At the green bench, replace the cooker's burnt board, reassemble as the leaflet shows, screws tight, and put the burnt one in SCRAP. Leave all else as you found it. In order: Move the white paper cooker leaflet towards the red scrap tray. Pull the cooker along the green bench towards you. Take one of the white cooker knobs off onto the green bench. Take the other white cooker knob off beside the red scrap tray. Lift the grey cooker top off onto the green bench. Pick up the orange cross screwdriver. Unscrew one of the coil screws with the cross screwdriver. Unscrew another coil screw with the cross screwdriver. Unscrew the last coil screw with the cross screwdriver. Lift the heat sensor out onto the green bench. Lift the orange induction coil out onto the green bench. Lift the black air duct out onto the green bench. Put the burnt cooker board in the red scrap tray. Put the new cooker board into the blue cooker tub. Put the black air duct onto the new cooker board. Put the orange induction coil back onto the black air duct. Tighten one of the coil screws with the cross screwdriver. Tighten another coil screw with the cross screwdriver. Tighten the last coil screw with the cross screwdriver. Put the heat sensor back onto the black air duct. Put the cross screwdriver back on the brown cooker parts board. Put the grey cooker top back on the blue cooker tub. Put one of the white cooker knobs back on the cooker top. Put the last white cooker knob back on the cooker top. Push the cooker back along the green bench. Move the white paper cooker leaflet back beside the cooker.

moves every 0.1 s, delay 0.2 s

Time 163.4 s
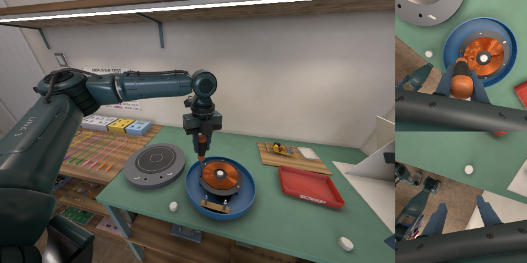C531 R601581280500600500594500534056e632539213 L502572339500600500585500552029e428519322

L500495500500489501500e502494498
L500494499500521500500e501497499
L500496499500546500500e500503501
L499499500499558500500e499508503
L498499500499560500500
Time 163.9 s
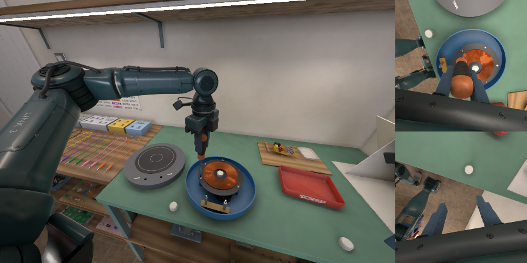C531 R601580280500600500594500534056e632539213 L502570338500600500573500569029e429518322

L498500500499560500500
L499500499500560500500e500507502
L499500500500560500500
L499499500500561500500
L499500501500560500500e500506502
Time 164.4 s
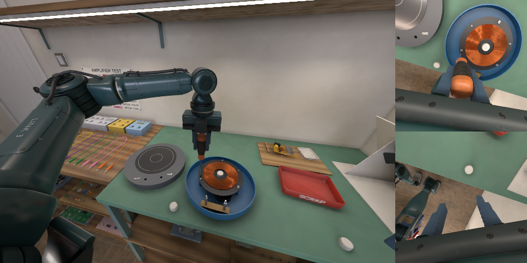C531 R601581280500600500594500534056e632539213 L501570338500600500595500467029e428523323

L499500501500560500500
L499500501500561500500
L499500501499561501500e502507502
L500500501499561500500
L501500501500560500500e501504501
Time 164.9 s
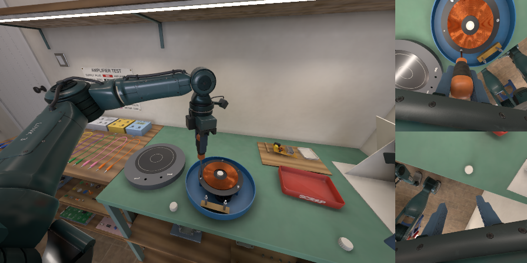C531 R601581280500600500594500534056e632539213 L501570339500600500515500401029e428527324

L501500502500559500500
L501500502500560500500
L501500501500561500500e500505501
L501499501500561500500
L501499500500559500500
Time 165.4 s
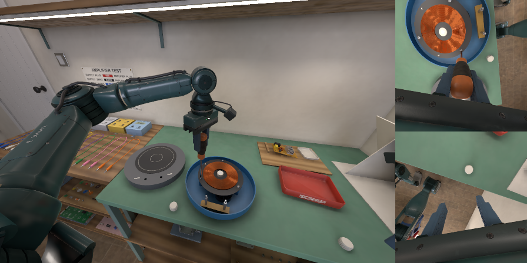C531 R601580280500600500594500534056e632539213 L501570339500600500419500442029e429530325

L501500500499560500500e501504501
L501501500499561500500
L502502500500557500500
L501505499500536500500
L500507499500510500500
